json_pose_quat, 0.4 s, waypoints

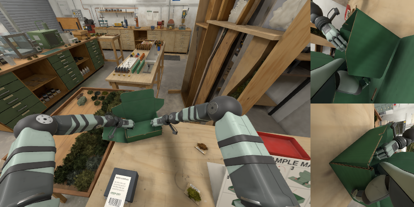R 584 -18 41, 54 -1 -84, -10 99 -7, 27, tips 13 22 104, 18 60 105, 4 64 105, -10 59 102. L 570 180 15, 36 0 -93, -14 99 -5, 0, tips 18 -39 101, 13 -47 105, 2 -40 104, -10 -40 100. Base. Head 0 43. Camera 131 0 665, 73 0 -68, 0 -100 0
{"right": {"position": [0.584, -0.018, 0.041], "rotation": [0.282, -0.056, 0.958, -0.019], "gripper": 0.027, "thumb": [0.013, 0.022, 0.104], "index": [0.018, 0.060, 0.105], "middle": [0.004, 0.064, 0.105], "ring": [-0.010, 0.059, 0.102]}, "left": {"position": [0.570, 0.180, 0.015], "rotation": [0.182, -0.076, 0.980, -0.012], "gripper": 0.000, "thumb": [0.018, -0.039, 0.101], "index": [0.013, -0.047, 0.105], "middle": [0.002, -0.040, 0.104], "ring": [-0.010, -0.040, 0.100]}, "base": [0.000, 0.000, 0.000], "head": [0.001, 0.749]}

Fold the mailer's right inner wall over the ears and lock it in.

{"right": {"position": [0.586, -0.017, 0.033], "rotation": [0.279, -0.051, 0.959, -0.009], "gripper": 0.023, "thumb": [0.013, 0.025, 0.104], "index": [0.018, 0.059, 0.104], "middle": [0.003, 0.064, 0.105]}, "left": {"position": [0.562, 0.183, -0.008], "rotation": [0.165, -0.071, 0.984, -0.004], "thumb": [0.016, -0.057, 0.092], "index": [0.017, -0.030, 0.098], "middle": [0.004, -0.034, 0.100], "ring": [-0.010, -0.039, 0.100]}}
